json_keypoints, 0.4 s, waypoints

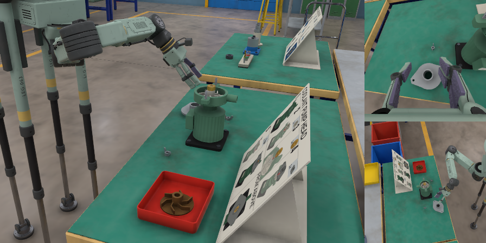R 595 293 150, 53 39 -75, 42 -89 -17, 64. Base. Camera 1318 -735 585, -54 71 -44, 79 62 3
{"arm": {"points": [530.7, 246.4, 239.7, 577.2, 330.8, 156.9, 612.5, 255.9, 142.9]}, "base": [0.0, 0.0, 0.000]}

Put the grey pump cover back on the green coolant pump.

{"arm": {"points": [526.7, 247.3, 161.9, 561.2, 329.9, 71.5, 614.4, 264.9, 71.5]}, "base": [0.0, -0.1, 0.000]}
